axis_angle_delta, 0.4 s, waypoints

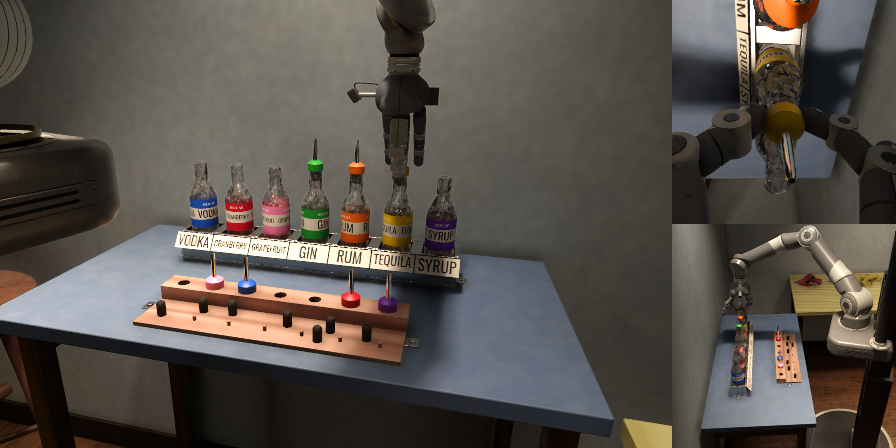R 700 -168 226, 6 1 -100, 95 30 6, 24, tips 0 -25 175, 30 94 177, 0 23 176, -30 94 177. Camera -139 -516 406, 82 48 -31, 51 -86 1

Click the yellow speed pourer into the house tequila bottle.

position: 0.0 -0.1 0.7; rotation: 0.27 -0.89 -0.37 0.1; gripper: 0.9; thumb: 0.0 3.1 -1.4; index: 0.0 0.0 0.0; middle: 0.0 -4.4 -2.4; ring: 0.0 0.0 0.0
